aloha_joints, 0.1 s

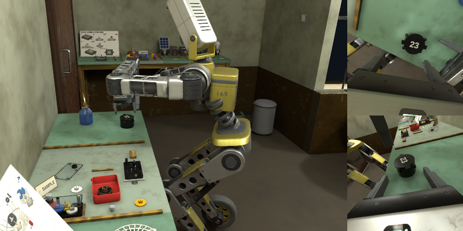R joints 65 34 -79 52 144 -93 72, 463 -130 59, -44 83 -34, 89 46 0, 93. L joints 88 5 -84 91 88 -96 127, 390 -57 131, 1 -1 -100, 65 -76 1, 100. Torso joints 211. Base. Camera -141 1351 627, 20 -91 -35, -97 -23 2
[1.532, 0.089, -1.460, 1.593, 1.527, -1.672, 2.211, 0.91, 1.129, 0.587, -1.377, 0.903, 2.507, -1.630, 1.260, 0.85, 0.211, 0.000, 0.000, 0.000]

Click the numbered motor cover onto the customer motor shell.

[1.548, 0.097, -1.438, 1.642, 1.553, -1.698, 2.255, 0.91, 1.151, 0.589, -1.368, 0.864, 2.508, -1.679, 1.262, 0.85, 0.210, 0.000, 0.000, 0.000]
